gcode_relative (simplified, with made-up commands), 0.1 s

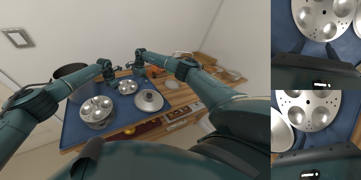R 607 -240 38, -5 15 -99, 97 25 -1, 70. L 564 -68 38, 3 -15 -99, -97 -25 1, 70. Base. Camera 105 -30 480, 66 -26 -70, -37 -93 0

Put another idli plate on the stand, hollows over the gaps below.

T1 G91 G1 X-1.5 Y2.9 Z0.0
T2 G91 G1 X0.9 Y-2.9 Z-0.2
